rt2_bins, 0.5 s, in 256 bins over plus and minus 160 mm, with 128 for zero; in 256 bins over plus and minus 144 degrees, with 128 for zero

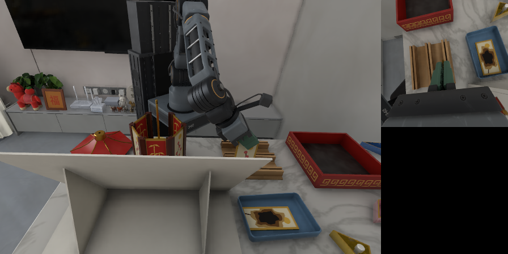R 538 -155 131, 46 53 -71, 75 -66 1, 3. Base. Camera 744 -574 462, -61 56 -56, 66 75 4

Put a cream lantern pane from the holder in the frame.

0 126 125 185 127 123 122 254 128 128 128
